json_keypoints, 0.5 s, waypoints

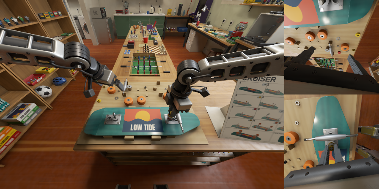R 370 -138 105, 0 0 -100, -99 -14 0, 16. L 479 151 170, 45 -15 -88, 31 95 0, 110. Base. Head 0 45. Camera 121 0 469, 71 0 -71, 0 -100 0
{"right": {"points": [370.4, -137.9, 224.5, 387.9, -135.1, 104.5, 352.2, -140.1, 104.6]}, "left": {"points": [425.5, 168.5, 276.1, 499.4, 212.8, 170.2, 458.6, 89.4, 169.9]}, "base": [0.0, 0.0, 0.000], "head": [-0.002, 0.786]}

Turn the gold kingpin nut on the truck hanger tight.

{"right": {"points": [372.2, -138.7, 224.6, 397.3, -135.0, 104.5, 346.6, -141.7, 104.6]}, "left": {"points": [425.6, 168.1, 275.8, 499.4, 212.4, 169.9, 458.6, 89.0, 169.6]}, "base": [0.2, 0.1, 0.000], "head": [-0.004, 0.784]}
